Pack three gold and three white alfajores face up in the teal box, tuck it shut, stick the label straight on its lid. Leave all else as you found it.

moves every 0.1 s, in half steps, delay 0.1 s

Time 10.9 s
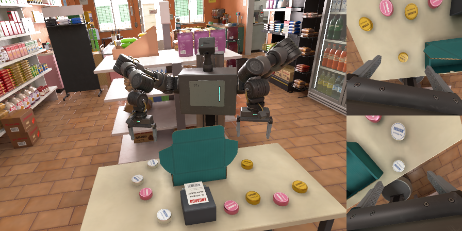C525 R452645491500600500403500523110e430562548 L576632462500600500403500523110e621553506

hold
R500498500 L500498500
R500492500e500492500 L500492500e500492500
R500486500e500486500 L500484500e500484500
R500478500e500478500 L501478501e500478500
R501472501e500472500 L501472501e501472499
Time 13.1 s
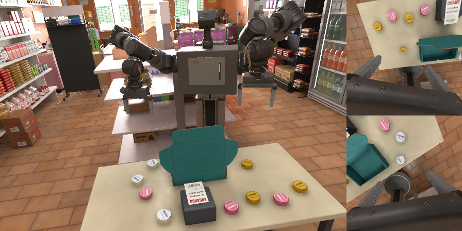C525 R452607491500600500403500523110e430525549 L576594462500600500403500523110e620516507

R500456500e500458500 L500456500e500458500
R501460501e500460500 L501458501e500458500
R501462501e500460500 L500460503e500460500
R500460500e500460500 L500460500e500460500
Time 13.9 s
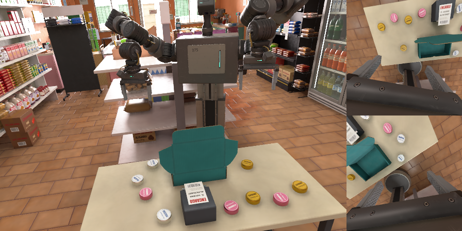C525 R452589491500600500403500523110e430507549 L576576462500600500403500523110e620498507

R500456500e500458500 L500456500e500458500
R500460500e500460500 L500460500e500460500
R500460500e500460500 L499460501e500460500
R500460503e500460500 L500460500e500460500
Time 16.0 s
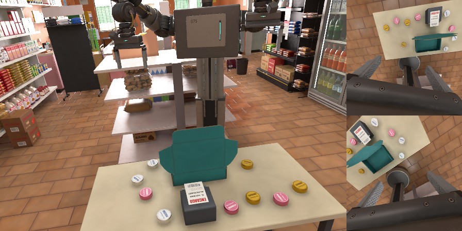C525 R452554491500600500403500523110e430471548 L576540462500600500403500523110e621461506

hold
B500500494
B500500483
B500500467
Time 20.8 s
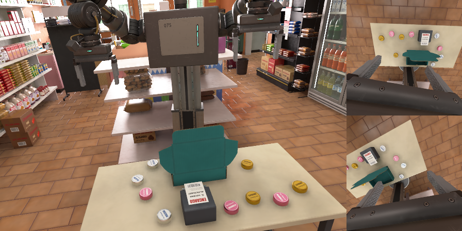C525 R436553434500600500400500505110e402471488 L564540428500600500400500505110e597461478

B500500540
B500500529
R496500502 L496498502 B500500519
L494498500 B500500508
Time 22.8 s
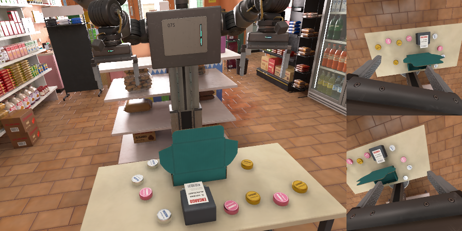C525 R452553426500600500400500493110e414471474 L565555423490599491403493524110e608475480

L430568455482532514500e499594459
L430570455481530515500e502602464
L433572455480528517500e501608469
L438572458478522515500e500610476
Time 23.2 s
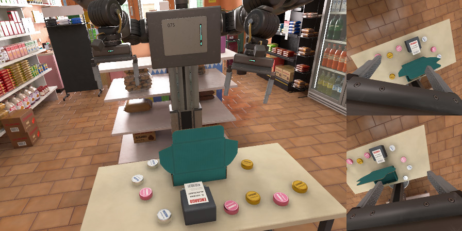C525 R452553426500600500400500493110e414471474 L549570414477596483412487547110e607495471

L446576462478518515500e502616483
L456580463479514514500e499622489
L471582466481508510500e497624497
L487588472483504507500e498630509
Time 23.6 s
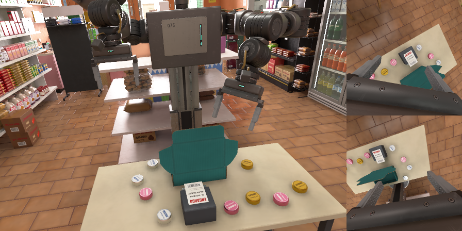C525 R452553426500600500400500493110e414471474 L539586405465590473421486559110e606519467

L502594477486498504500e500626518
L518602486489494501500e503618527
L531608496493492496500e502614534
L541610505497492494500e499610540
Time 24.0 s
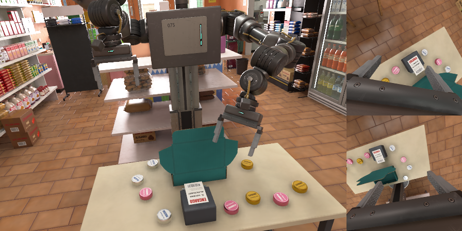C525 R452554426500600500400500493110e414471474 L540607401464586465420491559110e605545470

L549612517500490492500e498602544
L555614528505490488500e498594550
L556608537508490488500e497582548
L555604544509490487500e497574548
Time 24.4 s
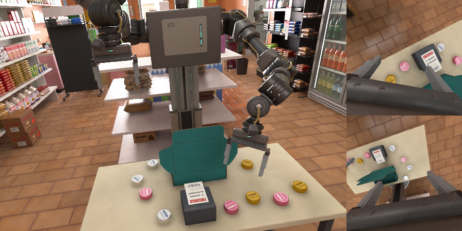C525 R452553426500600500400500493110e414471474 L551631405472589465416495553110e605567479

L552592547509492487500e498562547
L549582550511494488500e499552543
L542570549511496491500e499542537
L535558542511496491500e497534530
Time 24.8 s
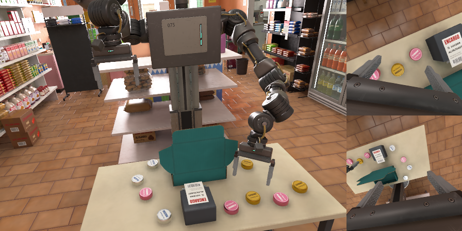C525 R452553426500600500400500493110e414471474 L562651415482594471413499549110e605581489

L526542531508496494500e497524521
L515528522504498496500e499516516
L508512512503500497500e499508507
hold
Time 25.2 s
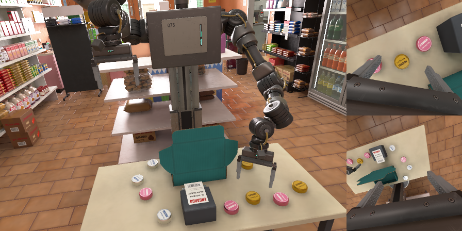C525 R452553426500600500400500493110e414471474 L567659422487596475412500547110e605586495

hold
L499500499
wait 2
R503504500500498500500
R508512497500496497500
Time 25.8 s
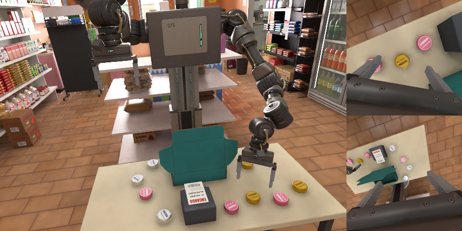C525 R452553426500600500400500493110e414471474 L567659422487596476412500547110e604587495

R515520495498492496500e498520487
R521528495498488496500e495530482
R526538492498486493500e496540478
R533546490498484490500e496548475
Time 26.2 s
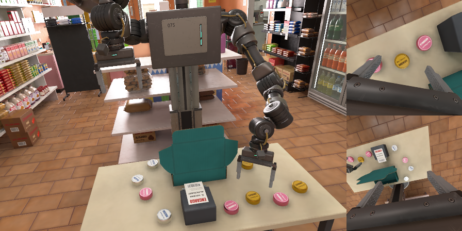C525 R455557425502600500401502487110e413475471 L567659422487596476412500547110e604587495

R538552491498482490500e494558473
R542558492497480489500e492566474
R546562491495480485500e490572475
R546564491493480483500e489580477
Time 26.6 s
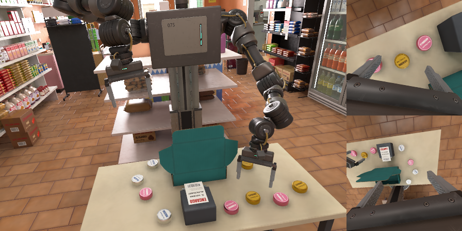C525 R463569423510600499404509474110e413487466 L567659422487596476412500547110e604587495

R546568493493480483500e489588479
R546572493492482482500e488594484
R542572492490486481500e485604489
R538574494489488482500e483608495
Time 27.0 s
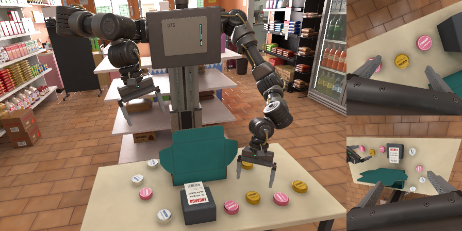C525 R473584421522597496410519460110e411505461 L567659422487596476412500547110e604587495

R528574496489490482500e482610502
R518574495488494484500e477610514
R508574494488498486500e477610522
R498576496488502489500e479610529
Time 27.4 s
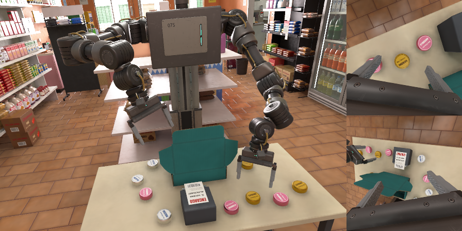C525 R480600420535593491417526452110e407529462 L567659422487596476412500547110e604587495

R484578497488506492500e476608538
R472580499488508495500e475602545
R460578502490510499500e476592551
R448580507492512503500e475586555
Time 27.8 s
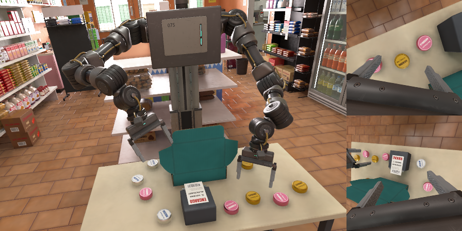C525 R477617419540590482417527452110e402552469 L567659422487596476412500547110e604587495

R438580512492512506500e476580559
R429578516495512509500e476574562
R425572521496512513500e478562563
R419572527498514514500e479556562
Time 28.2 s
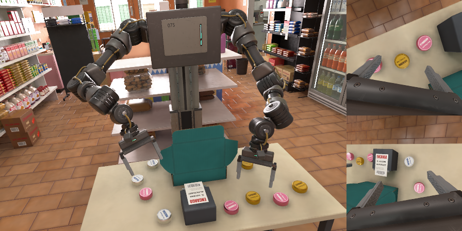C525 R464634421534590474412521458110e397569482 L567659422487596476412500547110e604587495

R419566530498512514500e479548562
R421562534501510514500e482542559
R425552535502510515500e484532553
R431546535502510515500e485526546
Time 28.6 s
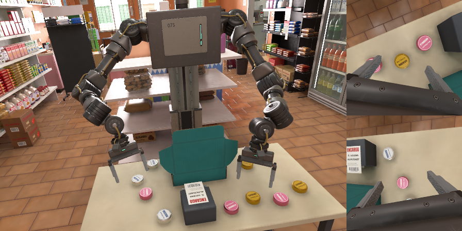C525 R446648427522593472407512466110e393580495 L567659422487596476412500547110e604587495

R439538531502508513500e488520540
R449530527503506511500e490516534
R460522523502504510500e493512526
R471516517502502507500e494508519
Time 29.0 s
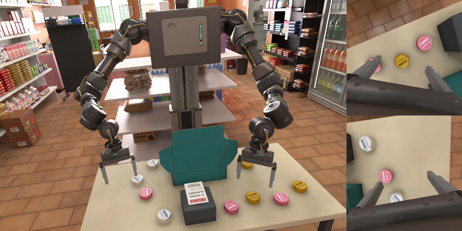C525 R433657434511596473404503472110e390584504 L567659422487596476412500547110e604587495

R483508509e496504510
hold
hold
hold
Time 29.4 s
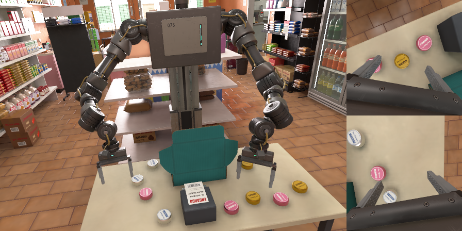C525 R429659437508596473404500472110e389586507 L567659422487596476412500547110e604587495

hold
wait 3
R515510522493512496462 L503518500507492498462
R529520545486524495500 L504536501512482495500
R536530565484530497500 L503542506515478492500
